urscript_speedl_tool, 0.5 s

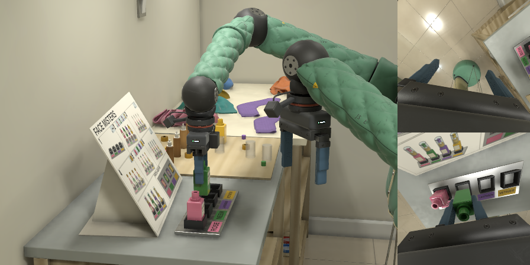R -2 531 1565, 0 100 1, 20 -1 98, 36. L 198 407 1234, 0 100 0, -41 0 91, 110. Camera 642, 0 26 97, 100 1 0

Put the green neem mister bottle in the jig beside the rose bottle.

speedl(in_tool([0.002, 0.001, 0.082, 0.00, 0.00, 0.00]), a=5) # right
rq_move(195) # right
speedl(in_tool([0.000, 0.000, 0.000, 0.00, 0.00, 0.00]), a=5) # left
rq_move(0) # left
